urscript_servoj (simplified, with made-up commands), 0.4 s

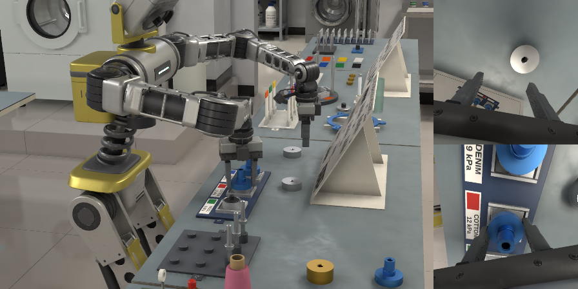R joints 84 15 -103 111 -100 78 -15, 320 4 858, 0 0 -100, 92 40 0, 56. L joints 83 63 -93 99 -95 82 -131, 441 323 887, 0 0 -100, -21 98 0, 76. Torso joints 406. Base. Camera 768 -1701 1567, -27 91 -32, 96 28 -2
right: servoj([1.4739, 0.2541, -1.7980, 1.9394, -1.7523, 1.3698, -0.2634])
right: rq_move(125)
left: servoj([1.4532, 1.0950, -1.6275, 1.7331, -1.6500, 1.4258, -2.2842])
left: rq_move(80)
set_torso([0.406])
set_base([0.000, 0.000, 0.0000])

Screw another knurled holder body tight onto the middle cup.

right: servoj([1.4393, 0.2566, -1.7614, 1.9393, -1.7716, 1.4188, 0.6339])
right: rq_move(140)
left: servoj([1.4555, 1.0957, -1.6265, 1.7354, -1.6491, 1.4289, -2.2828])
set_torso([0.405])
